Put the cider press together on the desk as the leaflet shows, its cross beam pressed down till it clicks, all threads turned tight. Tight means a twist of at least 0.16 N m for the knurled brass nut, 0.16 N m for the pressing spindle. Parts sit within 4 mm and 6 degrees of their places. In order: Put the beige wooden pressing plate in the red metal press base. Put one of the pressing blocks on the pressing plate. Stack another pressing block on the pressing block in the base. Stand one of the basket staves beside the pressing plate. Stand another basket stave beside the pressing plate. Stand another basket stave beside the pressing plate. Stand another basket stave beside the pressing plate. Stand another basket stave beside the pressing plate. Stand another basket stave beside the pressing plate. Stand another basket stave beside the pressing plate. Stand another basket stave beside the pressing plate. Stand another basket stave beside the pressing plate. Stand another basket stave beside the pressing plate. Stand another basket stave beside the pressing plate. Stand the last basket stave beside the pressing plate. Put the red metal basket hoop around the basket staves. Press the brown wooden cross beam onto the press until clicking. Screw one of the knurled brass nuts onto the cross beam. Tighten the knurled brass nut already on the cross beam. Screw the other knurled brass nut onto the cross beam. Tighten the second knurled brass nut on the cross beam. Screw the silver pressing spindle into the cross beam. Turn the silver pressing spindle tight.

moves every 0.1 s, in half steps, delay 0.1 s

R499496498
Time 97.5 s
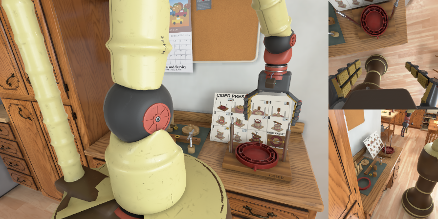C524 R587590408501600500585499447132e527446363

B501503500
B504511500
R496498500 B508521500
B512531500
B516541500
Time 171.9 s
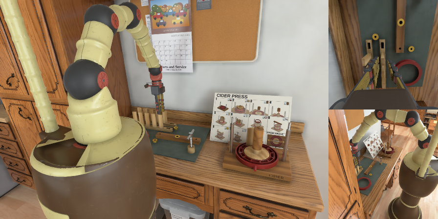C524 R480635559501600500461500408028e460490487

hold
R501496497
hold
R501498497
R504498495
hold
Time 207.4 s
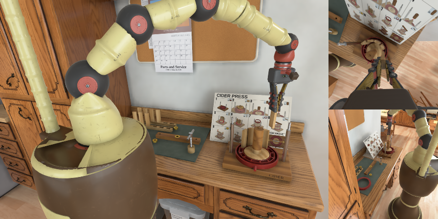C524 R620602459499600501599501511011e529490428

R496600500
R494586502
R496566500
R496542500
R496524500
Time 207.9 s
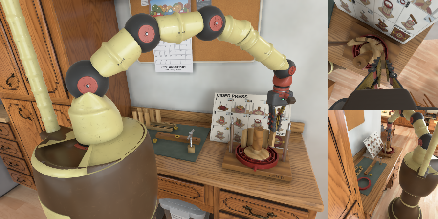C524 R621627458499600500599501510011e534505429

R496510500
R494504499
R496500500
hold
hold
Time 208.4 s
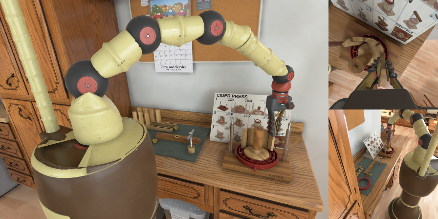C524 R621631458500600500599500510011e535508429

hold
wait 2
R494494499
R493494500
R493494500
hold
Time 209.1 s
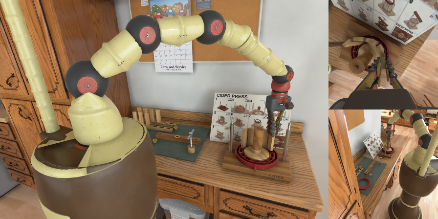C524 R621631458500600500599500510011e534508429

hold
hold
R499498498
R502500499
R500504500
R498506501
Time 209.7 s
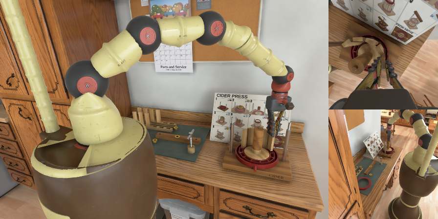C524 R621632458500600500599500510011e535508429

R497506499
R497506499499498498500
R496508498
R494508499
R497508499
